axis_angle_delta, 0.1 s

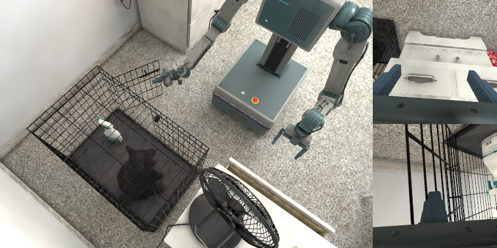R 462 -546 257, 59 -68 -44, 75 66 0, 0. L 509 306 567, 44 0 -90, 0 100 0, 110. Camera 1099 132 1742, -32 -21 -92, -60 80 3

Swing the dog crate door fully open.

right position: -2.1 -7.4 0.0; rotation: -0.07 0.06 -1.00 6.0
left position: 0.0 0.0 0.0
